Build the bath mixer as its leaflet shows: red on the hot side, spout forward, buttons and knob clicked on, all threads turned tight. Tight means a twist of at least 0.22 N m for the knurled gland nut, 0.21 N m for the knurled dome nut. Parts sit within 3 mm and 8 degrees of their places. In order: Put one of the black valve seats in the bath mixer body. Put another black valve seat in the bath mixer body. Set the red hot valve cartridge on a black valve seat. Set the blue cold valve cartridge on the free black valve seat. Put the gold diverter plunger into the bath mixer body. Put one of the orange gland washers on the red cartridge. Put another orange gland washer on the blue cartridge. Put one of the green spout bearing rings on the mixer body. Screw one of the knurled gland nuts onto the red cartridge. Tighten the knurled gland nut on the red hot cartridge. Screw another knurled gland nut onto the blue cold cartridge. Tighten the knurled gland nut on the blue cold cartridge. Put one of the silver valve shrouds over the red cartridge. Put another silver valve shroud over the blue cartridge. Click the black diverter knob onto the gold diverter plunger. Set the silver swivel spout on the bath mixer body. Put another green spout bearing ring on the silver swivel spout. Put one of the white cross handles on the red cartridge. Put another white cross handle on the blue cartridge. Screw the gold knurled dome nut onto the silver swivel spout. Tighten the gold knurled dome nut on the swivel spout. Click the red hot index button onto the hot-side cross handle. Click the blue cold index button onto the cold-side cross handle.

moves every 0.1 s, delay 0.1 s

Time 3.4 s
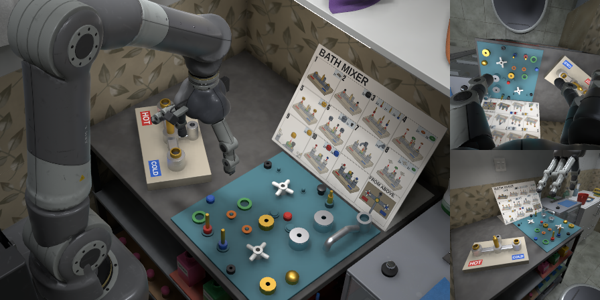C545 R490759513499600499430500572124t500423676i530625656m500570678r470625656e442635445

R512553477501495500500t500507500m500488500
R513553476501494500500t500508500m500488500
R514552476500494499500t500508499m500488500
R514552475500495499500t500508499m500488498
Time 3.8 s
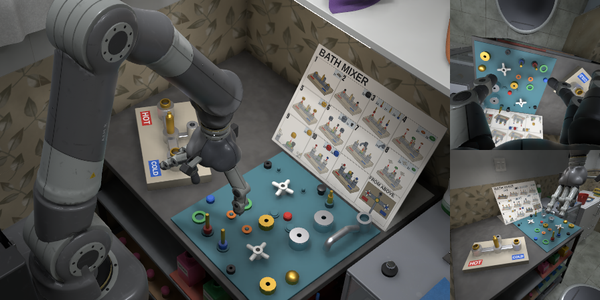C545 R495783503499600500424499565101t500432676i530625656m500556678r470625656e453638452

R513552475501495499500t500509499m500488493
R513549477501495499500t500509500m500488488
R512544479500495499500t500510500m500487485
R510536483500496499500t500510500m500489489
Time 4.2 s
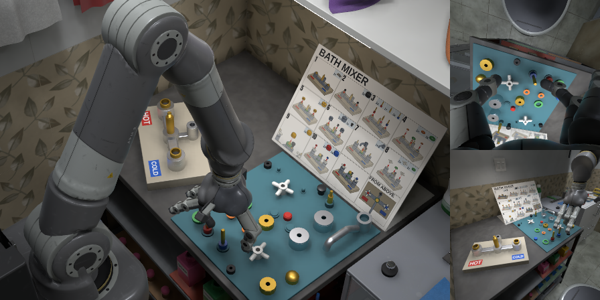C545 R501805492499600500419499559074t500441676i530625656m500539668r470625656e470646461

R507529487t500510497m500490494
R504519492t500512490m500493498
R502511495t500512486
R501505498t500513485m500498500
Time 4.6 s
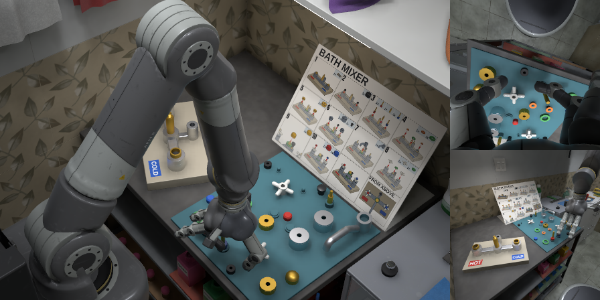C545 R503817487499600500418500557045t500458667i530625656m500527660r470625656e482654466

Rt500511491
Rt500508496
Rt500506499
Rt500495504i500499501m500497499r500499501
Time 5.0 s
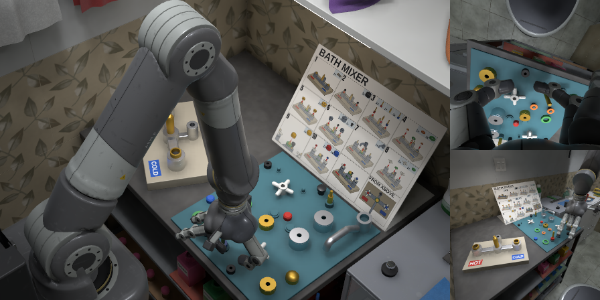C545 R503818487500600500418500557034t500469657i530625656m500526660r470625656e482654466

Rt500503501m500499500
Rt500503500
Rm500501501
hold
